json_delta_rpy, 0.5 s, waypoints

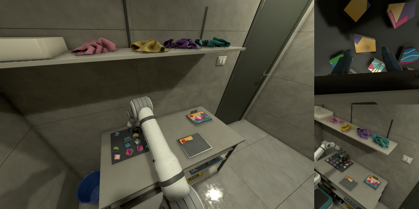R 698 41 60, -1 0 -100, -38 -93 0, 60. Base. Camera 6 115 824, 76 -32 -56, -39 -92 0

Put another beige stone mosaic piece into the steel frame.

{"arm": {"position": {"x": 0.9, "y": 1.6, "z": 0.2}, "rotation": {"roll": 0.0, "pitch": -0.1, "yaw": 0.1}}, "base": {"forward": 0.1, "left": 0.0, "turn_left": 0.0}}
